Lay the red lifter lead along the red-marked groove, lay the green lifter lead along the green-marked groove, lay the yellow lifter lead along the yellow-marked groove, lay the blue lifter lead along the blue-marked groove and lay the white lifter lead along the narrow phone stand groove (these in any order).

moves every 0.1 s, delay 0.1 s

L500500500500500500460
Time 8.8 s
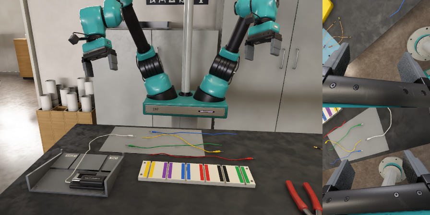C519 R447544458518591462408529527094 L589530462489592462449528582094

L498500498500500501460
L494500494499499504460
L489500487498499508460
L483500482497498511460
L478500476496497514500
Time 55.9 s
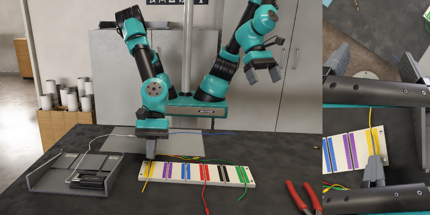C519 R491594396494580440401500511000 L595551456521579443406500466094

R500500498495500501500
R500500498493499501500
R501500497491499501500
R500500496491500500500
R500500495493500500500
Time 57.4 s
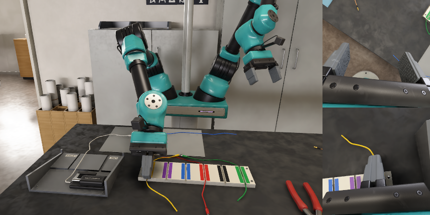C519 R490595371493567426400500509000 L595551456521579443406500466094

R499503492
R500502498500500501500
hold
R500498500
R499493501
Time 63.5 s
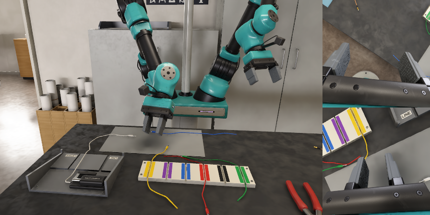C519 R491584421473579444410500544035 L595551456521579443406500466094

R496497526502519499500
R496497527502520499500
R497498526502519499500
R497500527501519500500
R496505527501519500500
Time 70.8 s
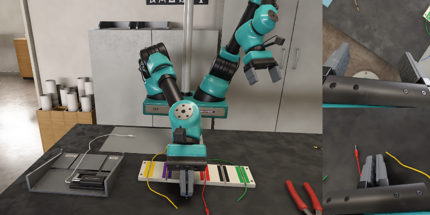C519 R514595355497561421400500504005 L595551456521579443406500466094

R500500480495496500510
R500499489497498500500
hold
hold
hold
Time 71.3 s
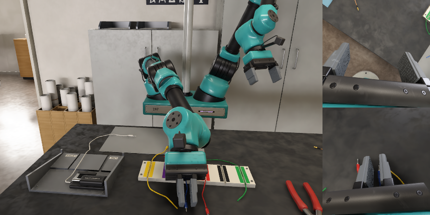C519 R514595350501558418400500500015 L595551456521579443406500466094

R500496501
R500490504500500500531
R500488511501501500500
R501489519502501500500
R502491526503501500500
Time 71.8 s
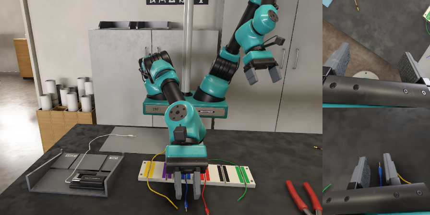C519 R514591354499558419400500501038 L595551456521579443406500466094

R503495537505502500500
R503498545507502500500
R503499548508502499500
R503500550508503499500
R503500551508503499500
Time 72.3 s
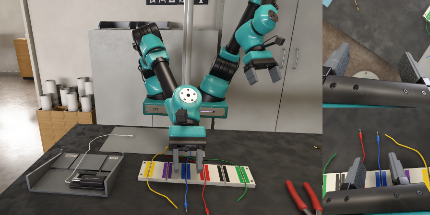C519 R516589378496567426400500505046 L595551456521579443406500466094

R503500549508503499500
R503499543507503500500
R502500535506502500500
R501500525505502500500
R501500515
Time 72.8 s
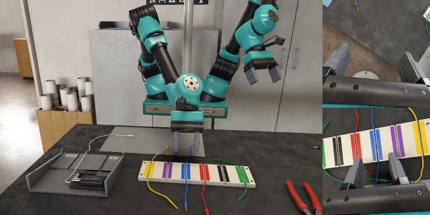C519 R517588398493575434401500510046 L595551456521579443406500466094

hold
R499500501501500500500
hold
hold
R494499500500500500514
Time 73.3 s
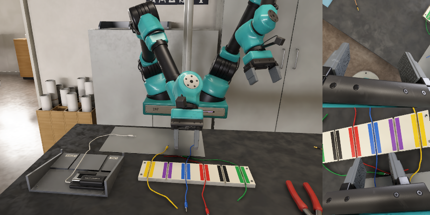C519 R517588400493576435401500510046 L595551456521579443406500466094

R486498500
R474497500
R465495500
R455493499
R451492499
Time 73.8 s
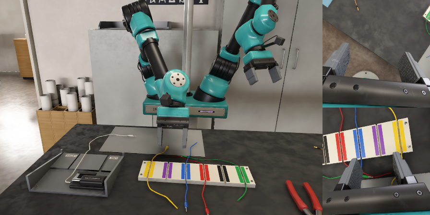C519 R502586400493575435401500510060 L595551456521579443406500466094

R449493499499500500500
R448492499
R447492499
R448492499
R448494499
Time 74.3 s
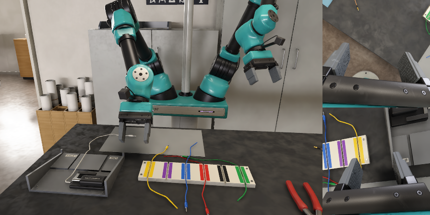C519 R474582399493575434401500510060 L595551456521579442406500466094

R449497499
R450503499
R451508499
R454513499499500500500
R463515500
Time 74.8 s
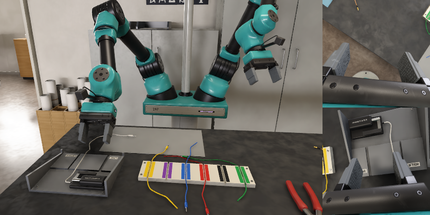C519 R447584399493574434401500510060 L595551456521579442406500466094

R473512500
R484507499
R492504500
hold
hold
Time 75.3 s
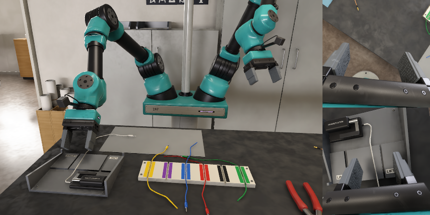C519 R438588399494574433401500510060 L595551456521579443406500466094

hold
R501501494500500500460
R501502487500500500460
R502504479500500500461
R502505473
R503507471500500501500
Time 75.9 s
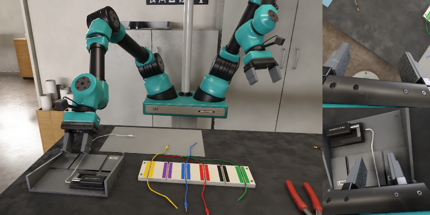C519 R439589392494574433400501510033 L595551456521579443406500466094

R503508473500500501480
R500509483
R497510491
R490506498
R488503500
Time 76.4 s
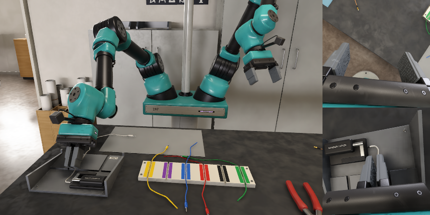C519 R438594383493574433400500510006 L595551456521579443406500466094

R487500501
R489501500
R491501499
R494502499
R498499502
